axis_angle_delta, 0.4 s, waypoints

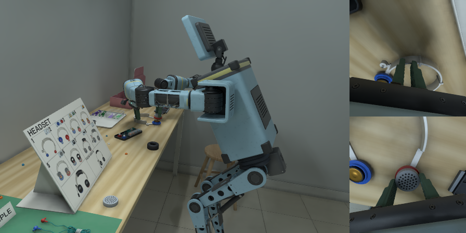R 536 -151 34, 0 1 -100, 68 -73 0, 50. L 596 12 39, -12 -21 -97, 85 -53 0, 14. Base. Camera -253 1421 586, 37 -88 -30, -90 -42 10

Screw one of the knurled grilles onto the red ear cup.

right position: 0.0 0.0 -1.4; rotation: 0.95 0.28 0.12 0.1; gripper: 4.1
left position: -0.1 0.0 -0.5; rotation: 0.55 0.79 0.27 0.5
base: 0.0 0.0 0.0
